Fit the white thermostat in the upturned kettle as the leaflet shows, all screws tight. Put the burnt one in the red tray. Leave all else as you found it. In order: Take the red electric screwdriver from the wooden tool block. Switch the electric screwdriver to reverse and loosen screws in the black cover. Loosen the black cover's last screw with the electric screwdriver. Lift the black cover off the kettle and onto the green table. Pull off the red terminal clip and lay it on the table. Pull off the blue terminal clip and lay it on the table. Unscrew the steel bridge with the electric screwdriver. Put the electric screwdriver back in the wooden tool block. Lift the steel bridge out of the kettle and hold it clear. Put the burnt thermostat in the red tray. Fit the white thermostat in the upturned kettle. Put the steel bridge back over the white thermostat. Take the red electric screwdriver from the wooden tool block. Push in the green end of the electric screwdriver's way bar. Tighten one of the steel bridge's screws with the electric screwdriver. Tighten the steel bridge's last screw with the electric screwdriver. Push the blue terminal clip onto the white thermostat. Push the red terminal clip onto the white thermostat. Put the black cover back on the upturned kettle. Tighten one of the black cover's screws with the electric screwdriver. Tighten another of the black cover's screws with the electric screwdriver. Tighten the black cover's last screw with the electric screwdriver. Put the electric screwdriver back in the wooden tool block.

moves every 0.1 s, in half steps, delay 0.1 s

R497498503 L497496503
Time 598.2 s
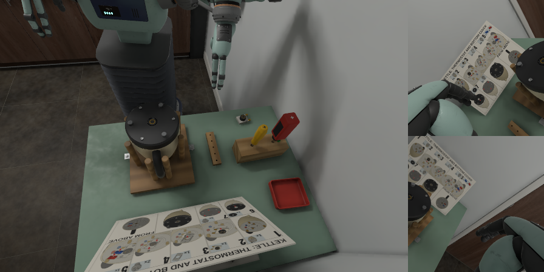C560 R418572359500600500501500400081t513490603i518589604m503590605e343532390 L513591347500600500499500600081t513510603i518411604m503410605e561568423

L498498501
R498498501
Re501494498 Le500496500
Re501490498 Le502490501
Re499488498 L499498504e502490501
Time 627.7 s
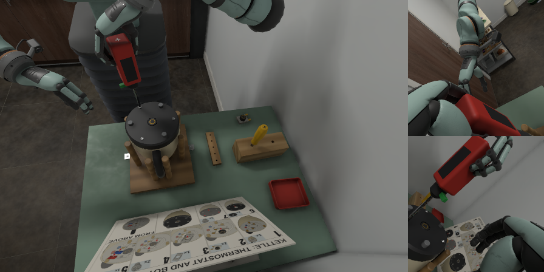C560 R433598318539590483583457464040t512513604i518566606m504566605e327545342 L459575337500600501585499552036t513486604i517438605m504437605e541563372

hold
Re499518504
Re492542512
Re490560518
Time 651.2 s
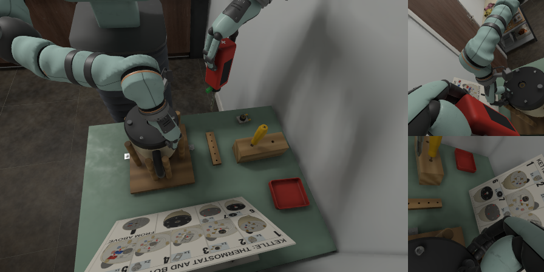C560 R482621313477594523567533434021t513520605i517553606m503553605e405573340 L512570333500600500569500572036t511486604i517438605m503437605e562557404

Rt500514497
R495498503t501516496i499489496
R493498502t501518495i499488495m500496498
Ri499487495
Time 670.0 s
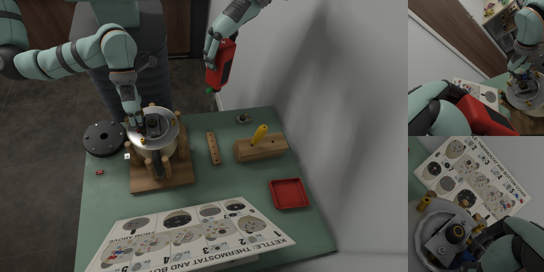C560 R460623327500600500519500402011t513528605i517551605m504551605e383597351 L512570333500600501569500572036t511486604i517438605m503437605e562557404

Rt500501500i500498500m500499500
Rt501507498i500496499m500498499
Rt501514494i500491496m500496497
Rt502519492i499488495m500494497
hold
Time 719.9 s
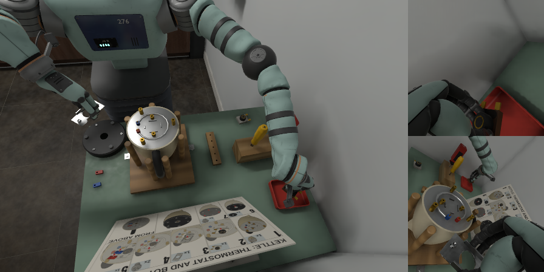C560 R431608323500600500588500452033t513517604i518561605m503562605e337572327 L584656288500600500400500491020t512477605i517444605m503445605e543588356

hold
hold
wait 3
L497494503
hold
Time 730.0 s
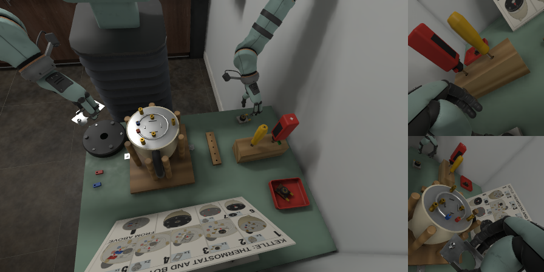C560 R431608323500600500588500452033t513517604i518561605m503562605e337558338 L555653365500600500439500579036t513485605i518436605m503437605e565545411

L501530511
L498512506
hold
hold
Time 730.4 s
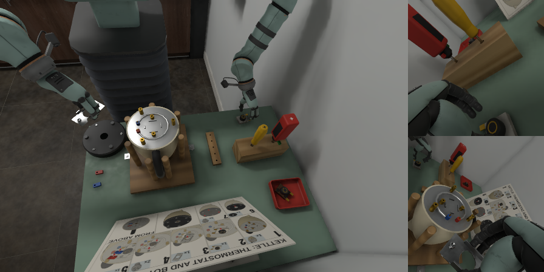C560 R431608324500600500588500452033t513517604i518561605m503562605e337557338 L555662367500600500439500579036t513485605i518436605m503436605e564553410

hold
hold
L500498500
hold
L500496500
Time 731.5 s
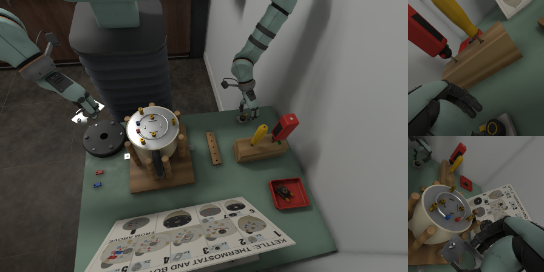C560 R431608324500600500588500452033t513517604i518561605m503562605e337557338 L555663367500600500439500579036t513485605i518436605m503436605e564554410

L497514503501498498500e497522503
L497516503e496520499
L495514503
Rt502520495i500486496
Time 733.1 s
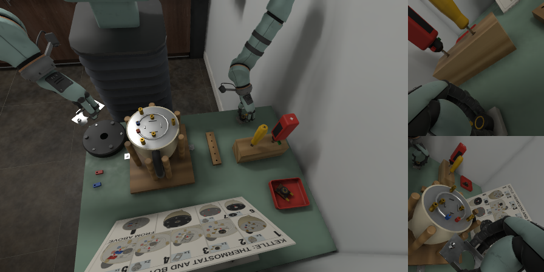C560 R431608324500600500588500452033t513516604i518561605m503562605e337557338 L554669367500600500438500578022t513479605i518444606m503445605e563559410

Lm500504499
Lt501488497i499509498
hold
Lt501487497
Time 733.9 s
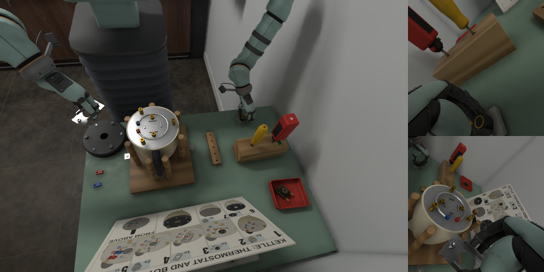C560 R431608323500600500588500452033t513516604i518561605m503562605e337557338 L554669367501600500438500578020t513478605i518444606m503445605e563560412

Lt502485496i500511497m500505498e499530558
Lt502484495e497530560
Lt502483495i500512496e493532558
Le487538559
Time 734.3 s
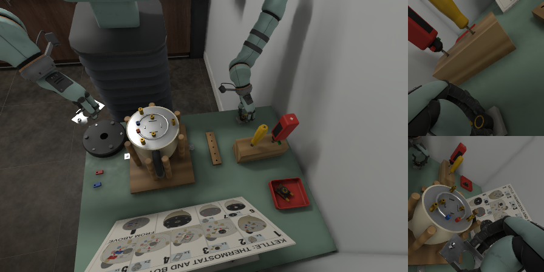C560 R431608324500600500588500452033t513516604i518561605m503562605e337557338 L554669367500600501438500578020t513477604i518444606m503445605e563566424

L496498499e482542559
Le476546558
Le471550556
Le464554558
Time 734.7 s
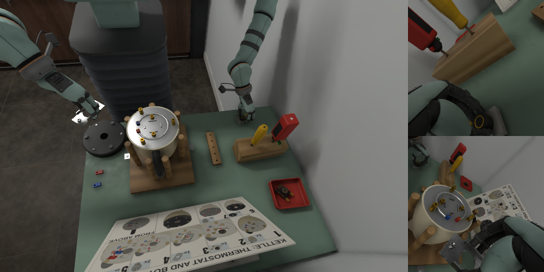C560 R431608324500600500588500452033t513516604i518561605m503562605e337557338 L554669367500600501438500578020t513477604i519445605m503445605e559574437

Le454558555
Le445562552
Le436566546
L498496499e428568539
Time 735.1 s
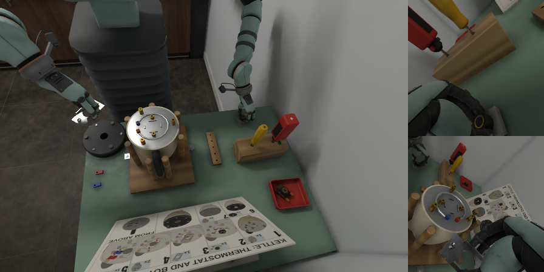C560 R431608324500600500588500452033t513516604i518561605m503562605e337557338 L554669367500600500438500578020t513477604i519445605m503445605e550587449

Le420568530
Le413566520
L498498501e428550510
Le464524502
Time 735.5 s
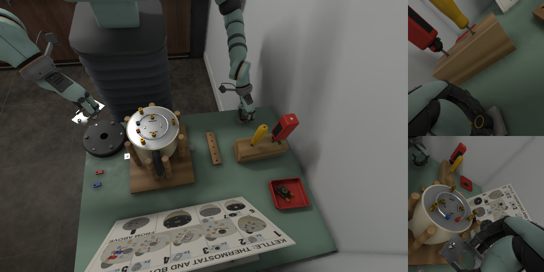C560 R431608323500600500588500452033t513516604i518561605m503562605e337557338 L554669367500600500438500578020t513477604i519445605m503445605e533601456

hold
L500496500
hold
L499494502
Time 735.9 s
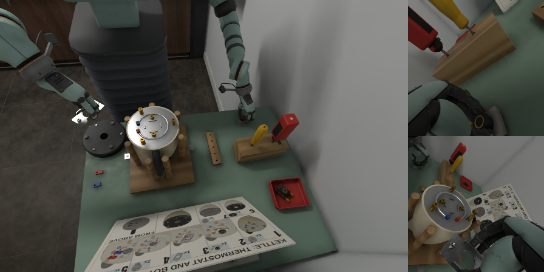C560 R431608323500600500588500452033t513516604i518561605m503562605e337557338 L554669367500600500438500578020t513477604i519445605m503445605e528604456

L498482501
Rt503520495 L498468501
L496452499500502500500
L489438497500506500500
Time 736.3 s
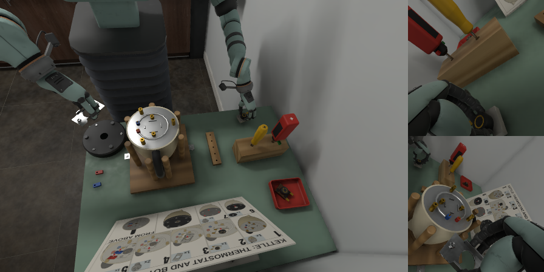C560 R431608323500600500588500452033t513516604i518561605m503562605e337557338 L554664367501600500438500578020t513477604i519445605m503445605e529603457

L476436491500518500500
L464438481500530500500
L457440477500534500500
L452440477500536500500
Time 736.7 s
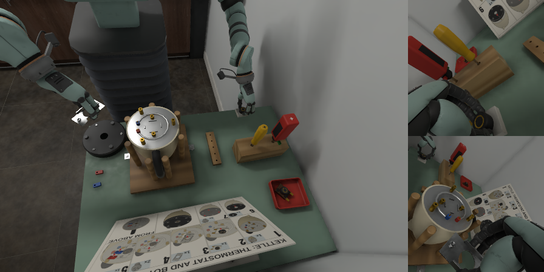C560 R431608324500600500588500452033t514516604i518561605m503562605e337557338 L548651364501600500452501588020t513477604i519445605m503445605e534599458

L451440477499536502500
L453440475499536502500
L453440475500536500500
L453440477500536500500
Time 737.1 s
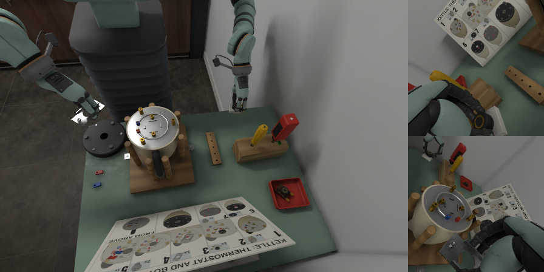C560 R431608323500600500588500452033t514516604i518561605m503562605e337557338 L538638358501600499477501597020t513477604i519445605m503445605e543592455

L453440477501536502500
Rt500520495 L453440475501536502500
L453440475499536502500
L453438475499534502500
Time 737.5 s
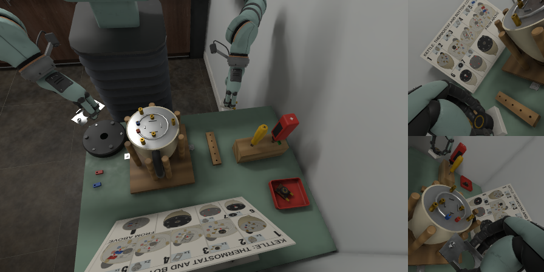C560 R431608323500600500588500452033t514516604i518561605m503562605e337557338 L528625353501600500505500600020t513477604i519445605m503445605e552585447

L453438477499534502500
L453440477500536500500
L455442476500536500500
L457446477499536502500e512480445
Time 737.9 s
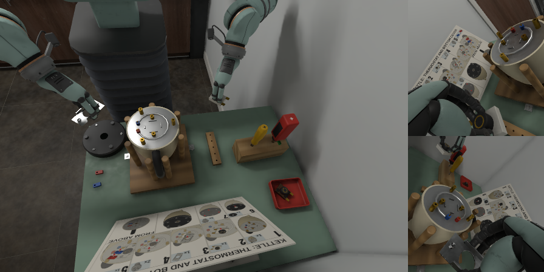C560 R431608324500600500588500452033t513516604i518561605m503562605e337557338 L517612347501600500531500595020t513477604i519445605m503445605e558577435

L462456482499536502500e506488452
L467468484499536502500
L471478487499536502500
L471484487499534502500t503483495i498512497
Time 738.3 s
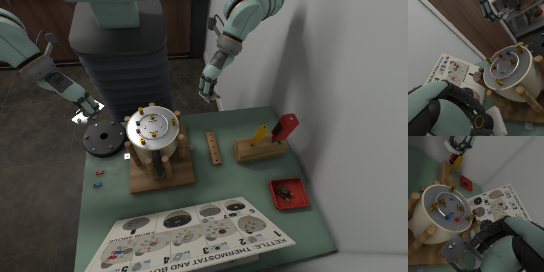C560 R431608323500600500588500452033t513516604i518561605m503562605e337557338 L510604343501600499556500583020t513477604i519445605m503445605e560573424

L471494487500534500500
L470500489500536500500
L474504490500536500500
L479506494500534500500
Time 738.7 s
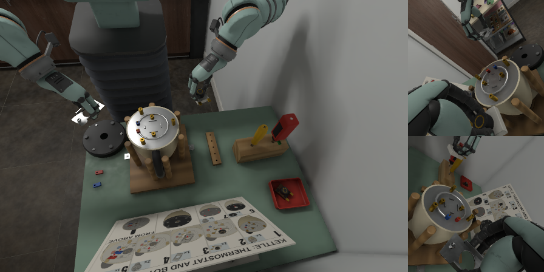C560 R431608323500600500588500452033t513516604i518561605m503562605e337557338 L503604340500600499577500564020t514477605i517444606m503445605e559574416

L479504494500534500500e484516468
L479504494500534500500
L479504494500534500500
L479502494500534500500
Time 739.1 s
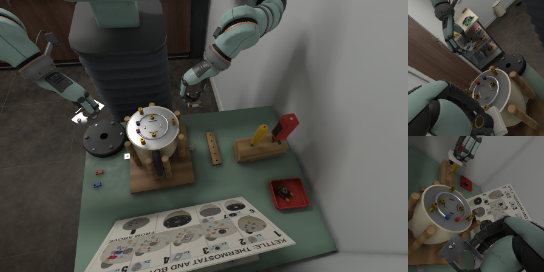C560 R431608324500600500588500452033t513516604i518561605m503562605e337557338 L499606338500600500591500541020t514477605i517444606m503446605e556577408

L478500491500534500500
L476500491500536500500t500483495
L475500493500536500500
L473500492500534500500
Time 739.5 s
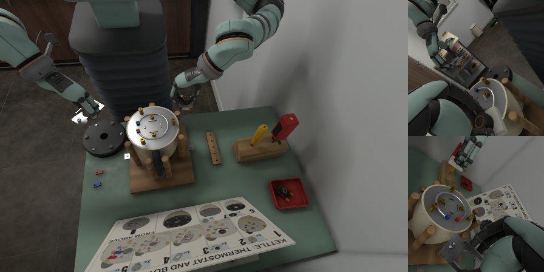C560 R431608323500600500588500452033t513516604i518561605m503562605e337557338 L494607336500600500599500515020t514477605i517444606m503446605e553577400

L473498492500534500500
L473496492500534500500
L474496490498534499500
L476498491498534499500
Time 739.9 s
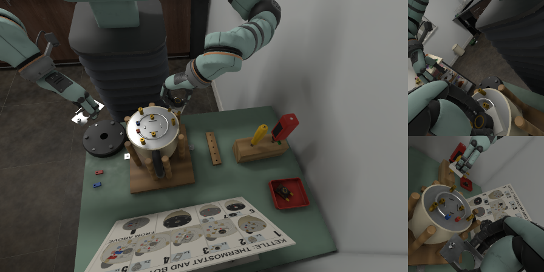C560 R431608323500600500588500452033t513516604i518561605m503562605e337557338 L488607333500600500599500488020t513477604i517444606m503445605e548577390

L475498493500534500500
L475496493500534500500
L477496493500536500500e466496459
L477496493500536500500
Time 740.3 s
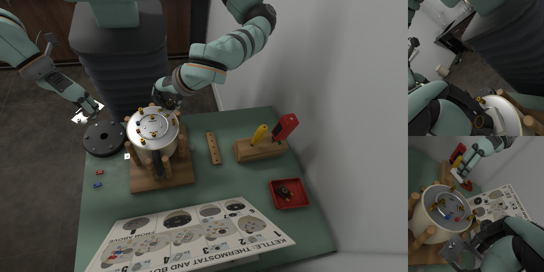C560 R431608323500600500588500452033t513516604i518561605m503562605e337557338 L483607331499600500592501462020t513477604i517444606m503445605e542575381

L474496490498534499500
L470498489499534498500
L471498491501534498500
L473500492500534500500
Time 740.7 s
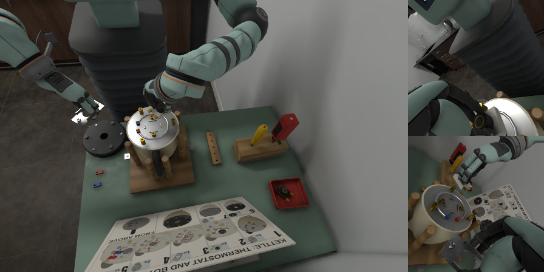C560 R431608323500600500588500452033t513516604i518561605m503562605e337557338 L477608328500600500578500438020t513477604i517444606m503445605e534573372

L476504491498534499500
L480506492498534499500
L483508495500536500500
L486510498500532500500t500483495m501504499
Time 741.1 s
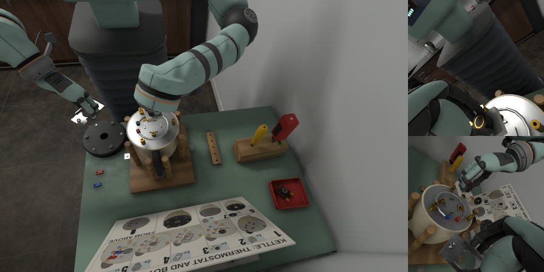C560 R431608323500600500588500452033t513516604i518561605m503562605e337557338 L472609326500600500559500419020t513477604i517444606m503445605e526571364

L492512500498518499500
L496516501498506499500
L499528502
L501536504
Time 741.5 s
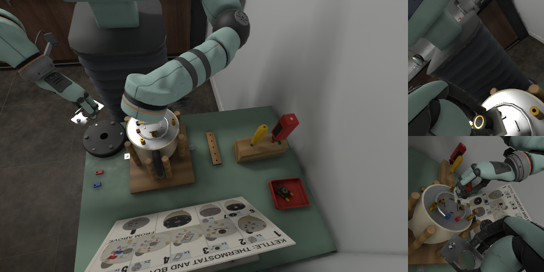C560 R431608323500600500588500452033t513516604i518561605m503562605e337557338 L470613325500600500548500413020t513477604i517444606m503445605e521571362

L501524504
hold
hold
hold
L499500502502502501500
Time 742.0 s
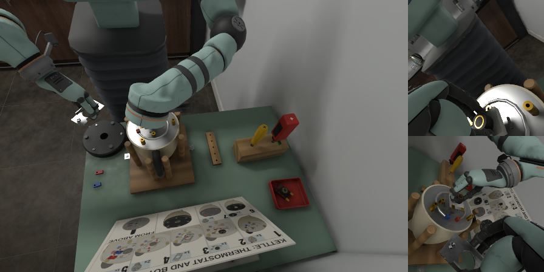C560 R431608323500600500588500452033t513516604i518561605m503562605e337557338 L470618326500600500549500413020t513477604i517444606m503445605e520574363

L502506501502504499500
L502508501502506499500
L499508502502506499500
L499504504
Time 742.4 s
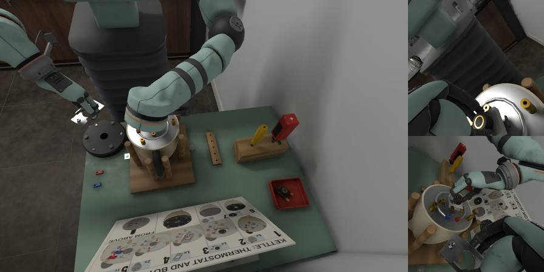C560 R431608323500600500588500452033t513516604i518561605m503562605e337557338 L470620325501600502546501411020t513477604i517444606m503445605e518574362

hold
hold
hold
hold
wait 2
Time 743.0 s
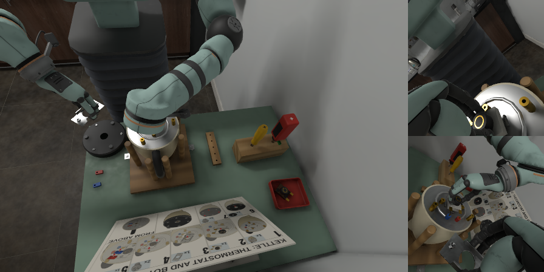C560 R431608323500600500588500452033t513516604i518561605m503562605e337557338 L470621326501600502545501411020t513477604i517444606m503445605e517574362

L501498502
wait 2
L501500504
L501504504
L501508504
L501508502
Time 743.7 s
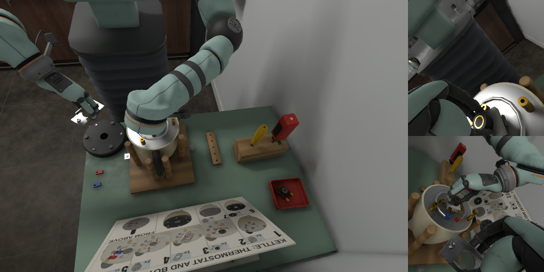C560 R431608323500600500588500452033t513516604i518561605m503562605e337557338 L470622326501600502545501411020t513477604i517444606m503445605e517575362

L501504502
hold
hold
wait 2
L503500503498500506500
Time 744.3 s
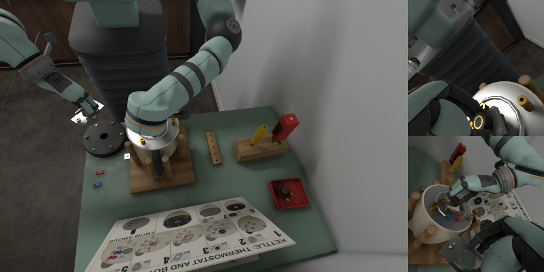C560 R431608323500600500588500452033t513516604i518561605m503562605e337557338 L470622326501600502545502411020t512477604i517444606m503445606e517576362

L503494503497500510500e505514510
L503492503497500511500
L505490504497502511500
L503492503498502508500
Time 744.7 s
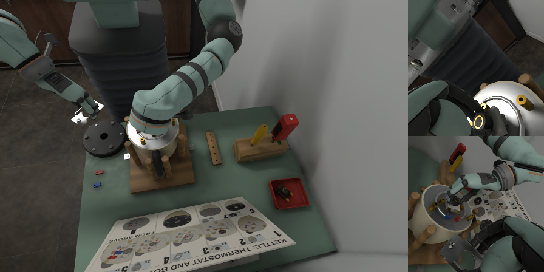C560 R431608323500600500588500452033t513516604i518561605m503562605e337557338 L470622326495600501545503411020t512477604i517444606m503445606e518578364

hold
Lt502484495m500506497
L499496502
hold
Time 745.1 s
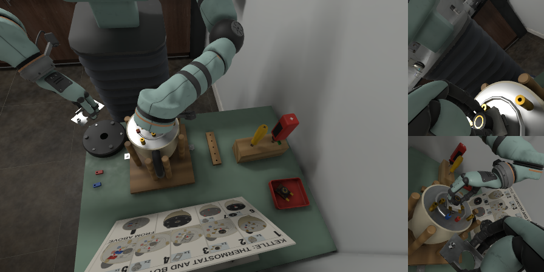C560 R431608323500600500588500452033t513516604i518561605m503562605e337557338 L470621326492600500544504410020t512477604i517444606m503445605e519578365

hold
L497500503503500490500
L495502503506500481500
L496506501502500486500
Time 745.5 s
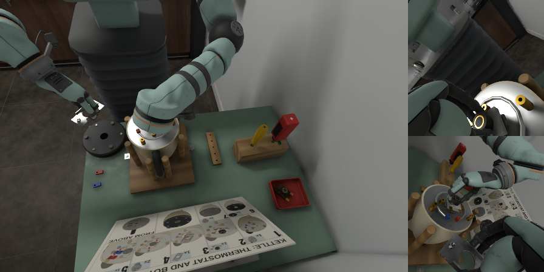C560 R431608323500600500588500452033t513516604i518561605m503562605e337557338 L470621326495600501544503410020t513477604i517444606m503445605e518577364

L499508502
L501506502500500500500
L501500502
Li500512496m501504499
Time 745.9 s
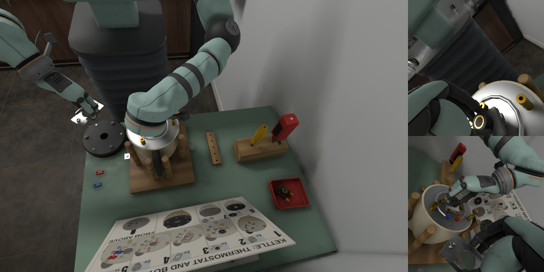C560 R431608323500600500588500452033t513516604i518561605m503562605e337557338 L470623326501600502544502410020t513478604i517445606m503446605e516577363

hold
hold
Lt500491498i499506498m500502499
Lt499500500i499500500m499500500
Lt500501500i499499500m500499500
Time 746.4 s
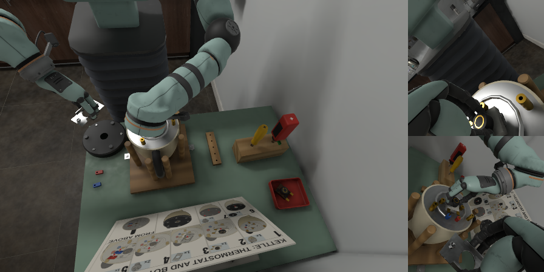C560 R431608323500600500588500452033t513516604i518561605m503562605e337557338 L470623326501600502544502410021t513478605i518444606m503445605e516577363

Lt500502500i500498500m500498500
Lt500502500i500498500m500498500
Lt500503500i500497500m500497500
Lt500504500i500496500m500495500
Lt500503500m500494501
Lt500501500i500499500m500494501
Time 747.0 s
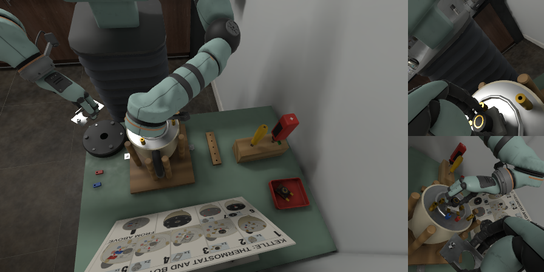C560 R431608323500600500588500452033t513516604i518561605m503562605e337557338 L470623326501600502544502410030t513483605i518439606m503441605e516577363

Lm501495501
hold
hold
L501490502
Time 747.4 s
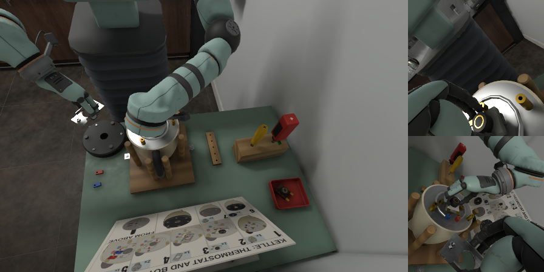C560 R431608323500600500588500452033t513516604i518561605m503562605e337557338 L470623326501600502544502410032t513483605i518439606m504437605e516577363

L501478502m500501500
L499462502m500503500
L501450502t500502500i500497500m499500500
L507452504500494500500t500508500i500492500m499493500
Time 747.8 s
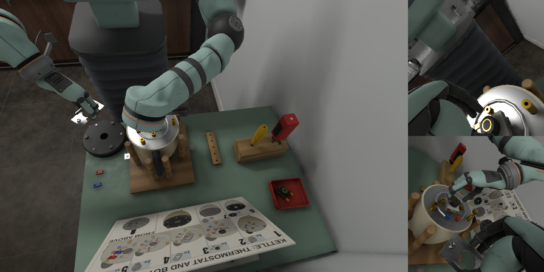C560 R431608323500600500588500452033t513516604i518561605m503562605e337557338 L470617326501600502544502410032t513483605i518439606m504438606e518574362

R501496502500498500500 L518462503500488500500t500513500i500487500m500488500
R510498503500494500500 L530478505502478501500
R522500504499490502500 L540490506502468501500
R540500506499482502500 L546496506500466500500
